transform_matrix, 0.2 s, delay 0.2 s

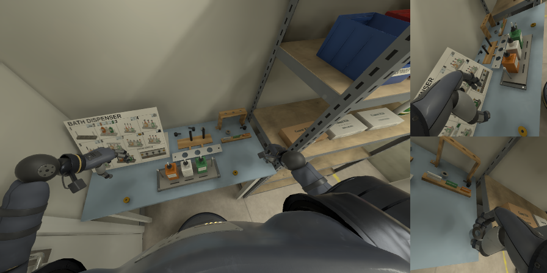R 353 -405 92, 0 -1 -100, 91 -41 1, 22, tips 15 28 124, 25 66 126, 5 65 125, -10 41 57, -22 41 51. L 410 274 215, 0 0 -100, -71 71 0, 62, tips 15 -8 125, 24 -85 125, 6 -85 125, -10 -40 66, -21 -39 60. Base. Camera 120 -17 739, 56 -13 -82, -23 -97 0
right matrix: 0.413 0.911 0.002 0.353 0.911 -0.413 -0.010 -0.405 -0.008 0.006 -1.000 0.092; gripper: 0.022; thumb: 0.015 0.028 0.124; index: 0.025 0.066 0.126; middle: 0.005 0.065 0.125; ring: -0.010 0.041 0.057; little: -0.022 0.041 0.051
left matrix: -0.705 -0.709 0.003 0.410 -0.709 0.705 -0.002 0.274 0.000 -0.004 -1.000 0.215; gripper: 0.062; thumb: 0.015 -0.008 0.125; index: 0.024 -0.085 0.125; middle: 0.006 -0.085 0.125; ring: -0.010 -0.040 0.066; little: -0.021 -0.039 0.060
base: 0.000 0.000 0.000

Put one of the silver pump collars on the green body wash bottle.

right matrix: -0.050 0.999 -0.001 0.361 0.999 0.050 0.002 -0.361 0.002 0.000 -1.000 0.123; gripper: 0.007; thumb: 0.018 0.060 0.111; index: 0.022 0.048 0.120; middle: 0.005 0.049 0.118; ring: -0.010 0.042 0.056; little: -0.021 0.042 0.051
left matrix: -0.705 -0.709 0.003 0.411 -0.709 0.705 -0.002 0.275 -0.001 -0.004 -1.000 0.216; thumb: 0.015 -0.009 0.125; index: 0.024 -0.086 0.125
